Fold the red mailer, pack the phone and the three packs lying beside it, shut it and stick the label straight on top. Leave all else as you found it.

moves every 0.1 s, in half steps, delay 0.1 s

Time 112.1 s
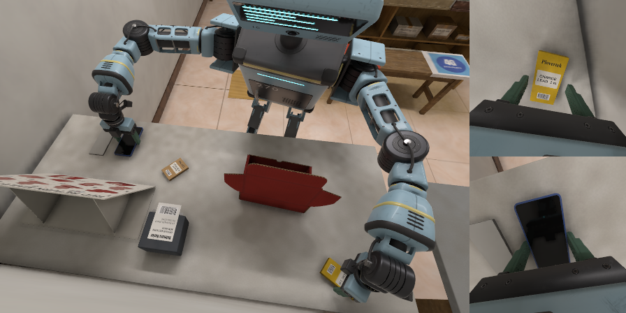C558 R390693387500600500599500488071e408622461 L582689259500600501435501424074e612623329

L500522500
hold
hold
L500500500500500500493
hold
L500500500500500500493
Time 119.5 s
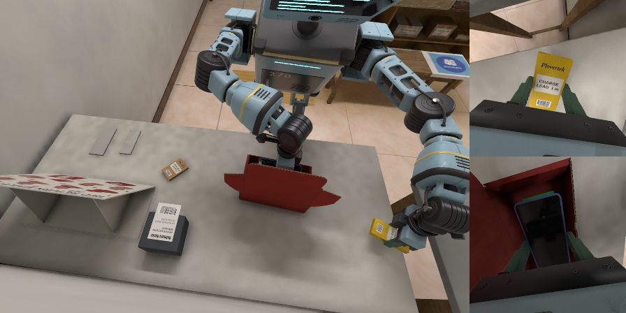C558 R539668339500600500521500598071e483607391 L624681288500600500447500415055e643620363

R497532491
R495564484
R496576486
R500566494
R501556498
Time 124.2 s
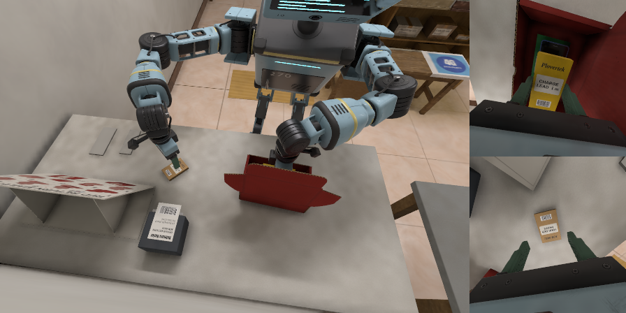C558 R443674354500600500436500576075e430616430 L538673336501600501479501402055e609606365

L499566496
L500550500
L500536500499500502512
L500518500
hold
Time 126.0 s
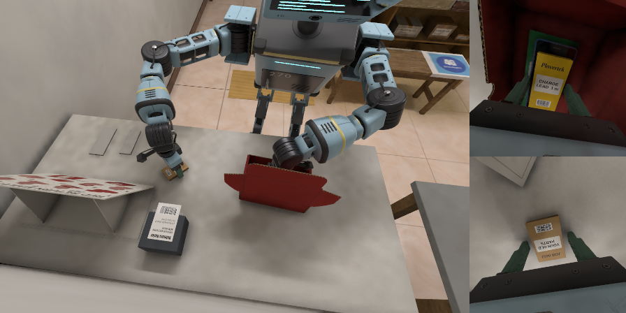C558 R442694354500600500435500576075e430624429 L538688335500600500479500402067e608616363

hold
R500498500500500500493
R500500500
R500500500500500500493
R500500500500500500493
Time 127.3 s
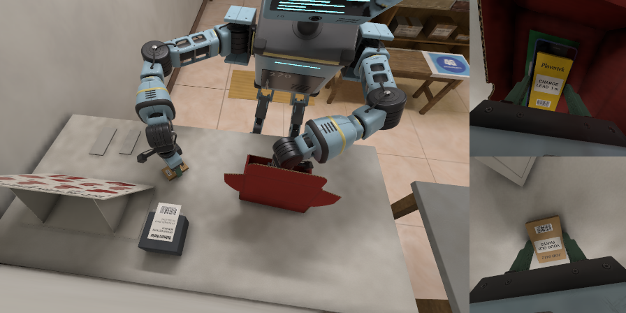C558 R443694354500600500435500576056e430624429 L538688335500600500479500402067e608616363

R504434499502502501500 L500412500500500500493e506448508
R530428499512504502500 L504388501501502503500e512436510
R562448497522506503500 L510392501504504508500
R591458498522518503500 L528394496510508522493
R610460504516532503500 L550394495514510534500
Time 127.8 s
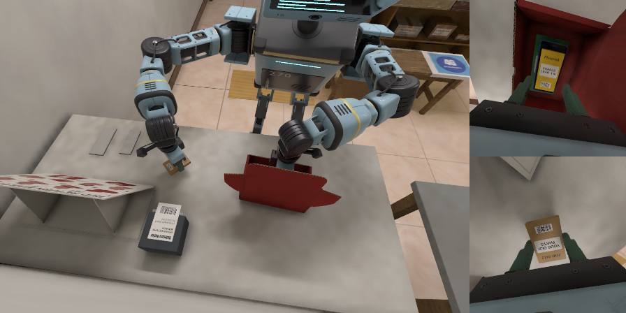C558 R449681354499600508438493578056e433618424 L539667335497600501477501403060e611605365

R619462509505542504500 L569400493514508540493
R620466507495548503500e522476478 L578412487509502543500
R618472500491548503500e527472475 L582426472504492545494
R620476492489546503500 L583434457503486549500
R622482486489542503500 L569436436506484552500
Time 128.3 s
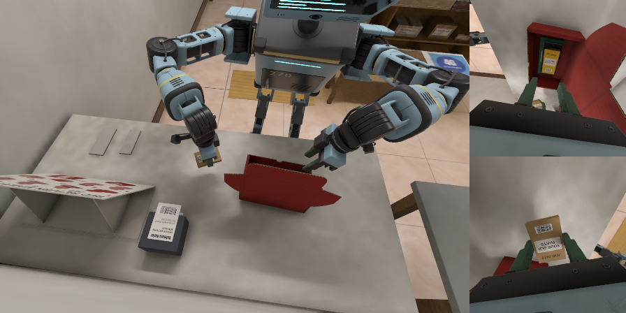C558 R480671355499599511471490595056e441612416 L557642332461592510475499403040e643603366

R617484481489538503500 L546432420508488553500
R599492479493530502500 L514442425511498543500
R581496477496522501500e555486461 L489450436512506535500
R574498478496520501500 L478454443512508529500
R587498471496520501500 L485468462508506519500
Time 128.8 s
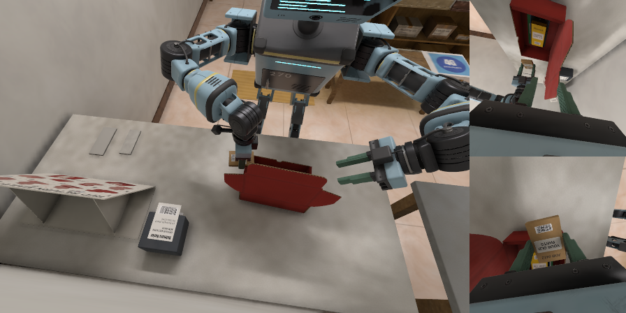C558 R508668350499600503502497600056e455608404 L566625314426566513481498402040e651611366

R605500462496520501500
R613502454496518499500
R612504452497516497500 L500500500
R572504466
R530502486499502497500
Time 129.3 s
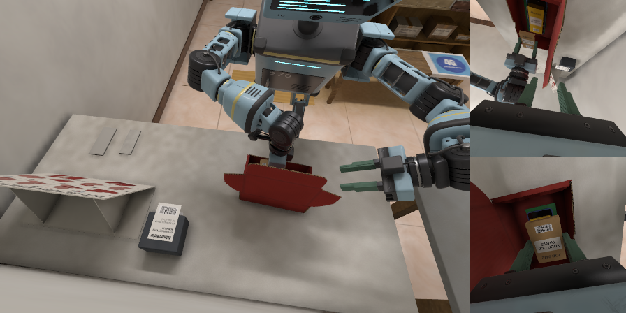C558 R535668340499600500520500598056e479609392 L565621309421559517479500402040e644611364

hold
hold
R498500499
hold
hold
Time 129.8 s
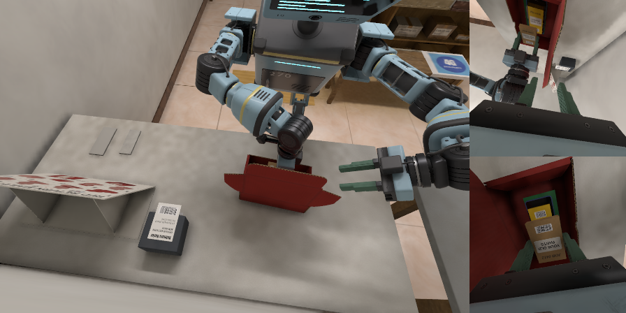C558 R539669338500600500521500598056e483609391 L564621309421559517479500402040e644611364

R497500497
hold
hold
hold
R499532496
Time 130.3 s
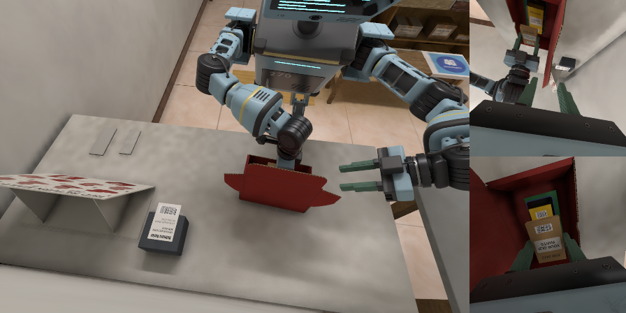C558 R539669337500600500521500598056e483609391 L564621309421559517479500402040e644611364

R497564491e504526493
R496568492500502500500
R499550497
R500536500500500500500
R500528500500500500513
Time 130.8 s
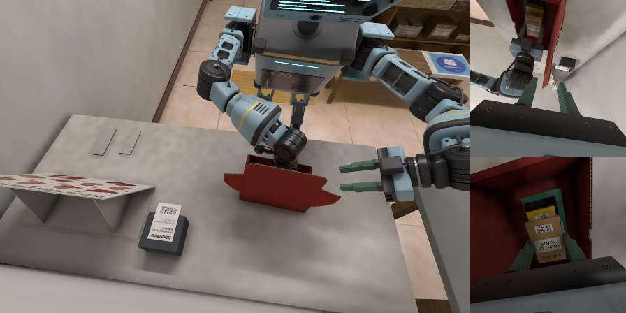C558 R538681336500600500522500598056e483615390 L564621309421559517479500402040e644611364

hold
R500504500
hold
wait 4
R502500501
hold
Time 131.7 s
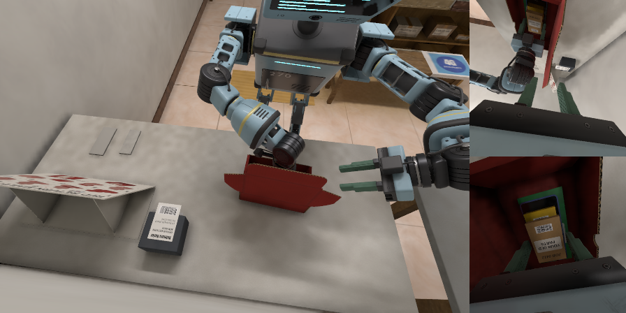C558 R538685336500600500522500598069e483617389 L564621309421559517479500402040e644611364

hold
hold
R499454502
R497412503500502500493
R483400507497510497500
R466412514494520492493
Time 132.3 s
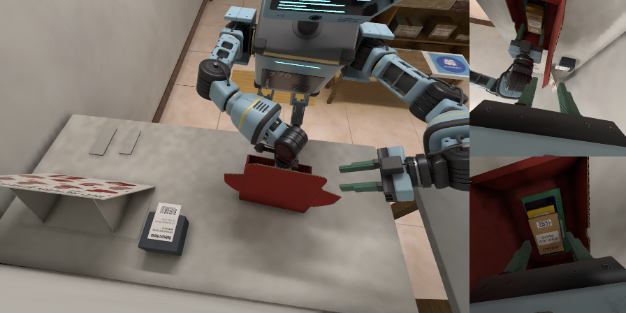C558 R538675336500600500522500597062e483612390 L564621309421559517479500402040e644611364

R447416523494518487500
R436418530493510483493
R426416529494498479500
R422420521497488478493e418484554
R415428504497480476500e432494548
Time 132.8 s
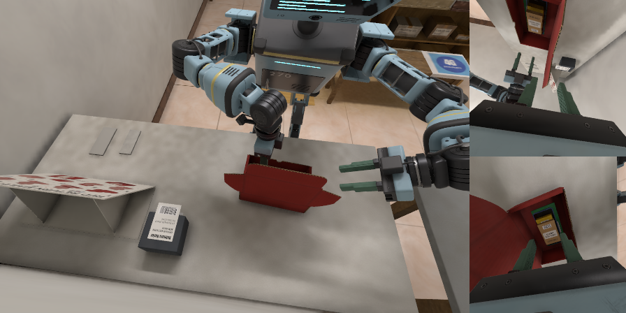C558 R524652342513599493532502595048e462603401 L564621309421559517479500402040e644611364

R410442486497480476495
R407460464497486476500
R406478447497492478500
R410498433496498480500
R419506430495504482500
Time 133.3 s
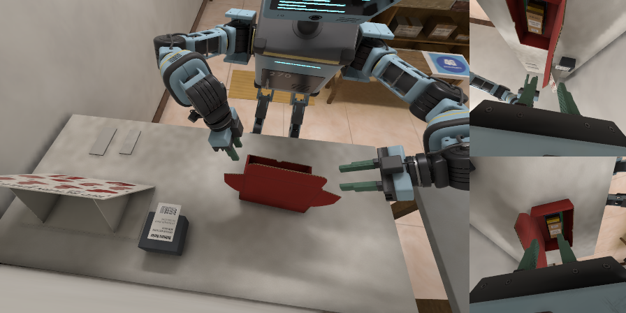C558 R500639336535593493519500598036e450605409 L564621309421559517479500402040e644611364

R451508455
R485504482499502497500
hold
hold
hold
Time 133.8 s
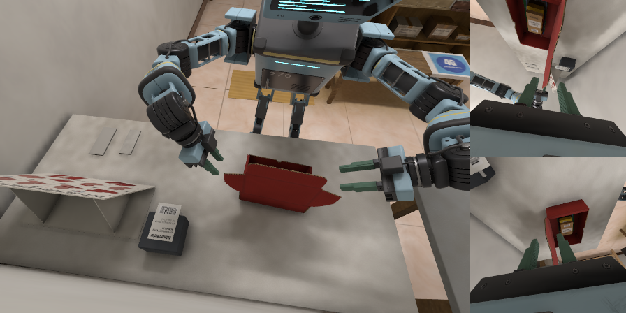C558 R489639327543590491521500598036e453609406 L565621309421559517479500402040e644611364

hold
R514530496502500501500 L476516503502500501500
R526560490504502499500 L455532504504500499500
R532578485 L442540503e467512492
R528570486504500499464 L447536502504500499460e468508494
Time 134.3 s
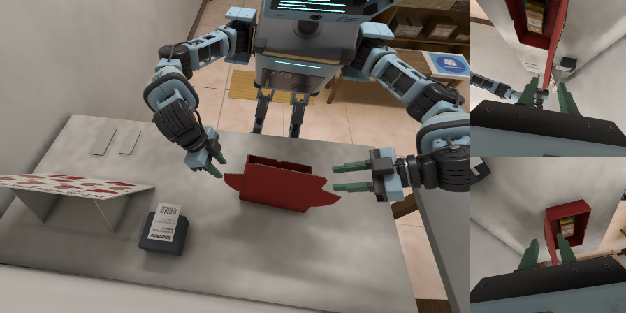C558 R492646326543590492522498598036e453612404 L560624309421559518479501402040e641613363

R517542493 L467522504
R507514498
hold
hold
hold
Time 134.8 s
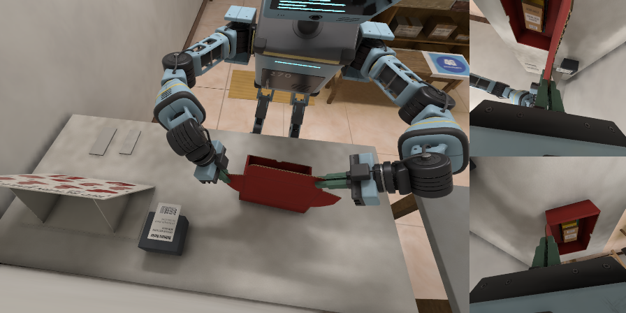C558 R496655324543590494521496598002e455616402 L552629310421559519479503402003e637614362

L500500500497500501500
L503502505477500505500
L505502512455500509500
L505506516441500513500
L507508517434500515500
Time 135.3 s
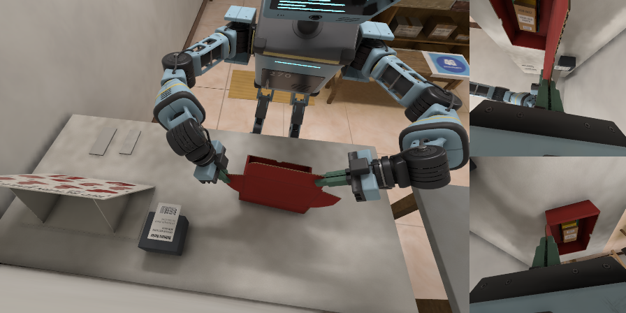C558 R495655324543590494521497598002e455616402 L553629311419558510479487403002e645615363

L507512517430500515500
L507514517426500516500
L506518514426500516500e566528530
L505520512426500516500e554528528
L505520510430500515500e543530524
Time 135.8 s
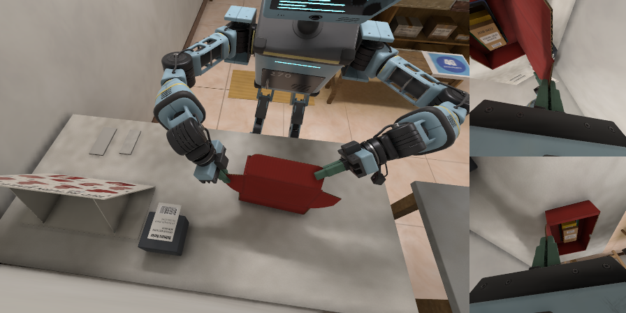C558 R495655324543590493522497598002e455616402 L554632316412541476485428432002e666622371

L504520508437500513500
L503518505444500511500
L501518503443500513500e509568511
L502518501439500514500
L503520499434500515500
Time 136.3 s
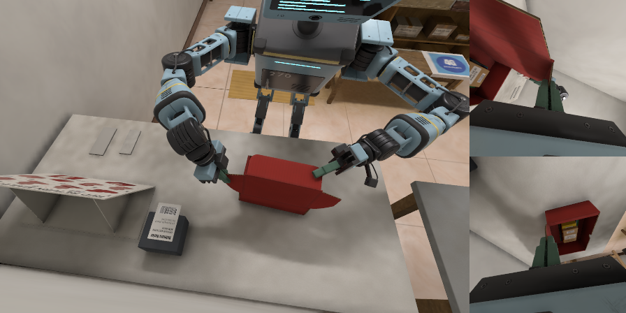C558 R495655324543590493522497598002e455616402 L554637318408510461496401483002e673633375

L499520496430498515500
L499516496443498513500
L501508496470498507500
L501496498505498497500
L502484501545498489500
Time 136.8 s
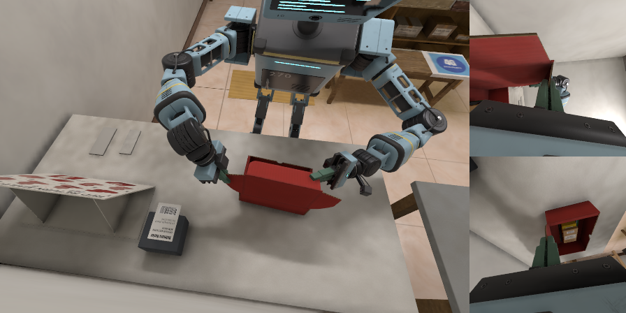C558 R495655324543590493522497598002e455616402 L554641318409480464508406532002e670651378

R499500502501500498500 L501478503567500486500
L500478500567500486500
L501480496561498486500e502426488
L501480492566498485500e489460488
R502500501 L499480489574500484526
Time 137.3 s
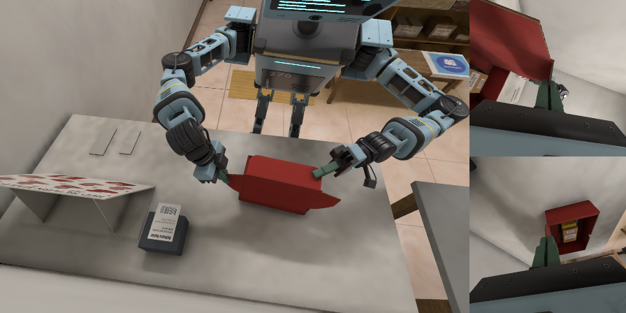C558 R495655324544590493522497598002e455616402 L554636318409512461495402480002e673633375

L501486492554500488500
L501494498522498497500
hold
L502498501500500500508
L529488507501500498500
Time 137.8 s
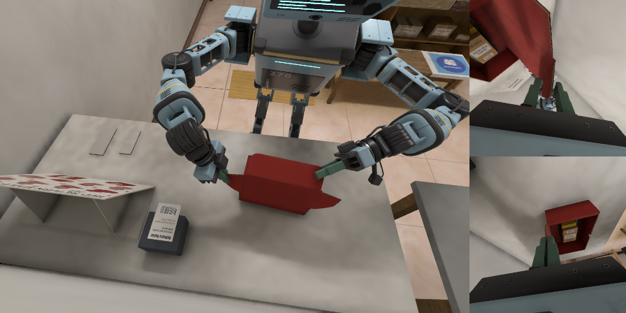C558 R496655324544590493522497598002e455616402 L554633317411533470488417445028e669629372

L570476518503498497500
L581480509519494485500
L566496485541490469500
L547508465553486460500
L540514454556486457500
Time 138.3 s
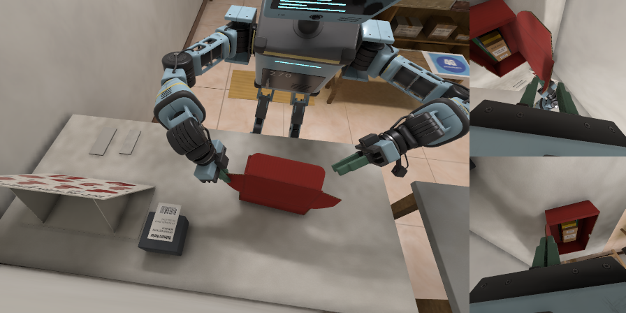C558 R496655324543590493522497598002e455616403 L569630318416548473482429432036e675624376

L535520455556486457500
Re499500502 L529522457553486458500e407446462
L518522464548486461500
L510520474543488465500
L507524483538490468500
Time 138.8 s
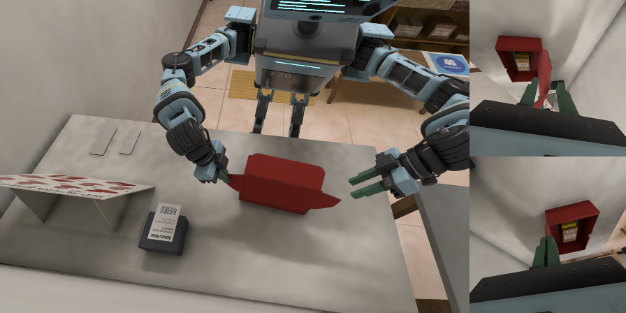C558 R496655324544590493522496598002e455616402 L578635307443582497474479406036e654611367

L499534491528492478500
L486548498514496488500
L473568504
L461582511501498498464
L465566512
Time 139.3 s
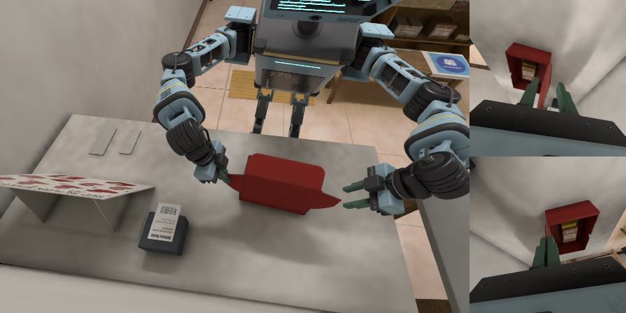C558 R496655324544590494522496598002e455616402 L576646305458590513478504403036e638611363

L483530507
L497504501
hold
L500500500
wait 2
R503500509497524503504 L501500509496478499504
